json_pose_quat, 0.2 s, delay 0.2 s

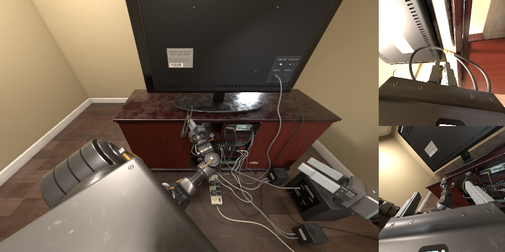R 493 -47 836, 25 97 -7, 87 -25 -43, 110. L 545 480 660, 37 91 20, -28 31 -91, 12. Head 45 41. Camera 110 60 1160, 53 53 -66, 70 -71 0
{"right": {"position": [0.493, -0.047, 0.836], "rotation": [0.528, -0.663, -0.309, -0.431], "gripper": 0.110}, "left": {"position": [0.545, 0.480, 0.660], "rotation": [0.773, -0.587, 0.239, 0.002], "gripper": 0.012}, "head": [0.780, 0.722]}

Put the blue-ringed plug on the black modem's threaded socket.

{"right": {"position": [0.493, -0.048, 0.836]}, "left": {"position": [0.481, 0.469, 0.654], "rotation": [0.770, -0.605, 0.191, 0.065], "gripper": 0.000}, "head": [0.782, 0.721]}
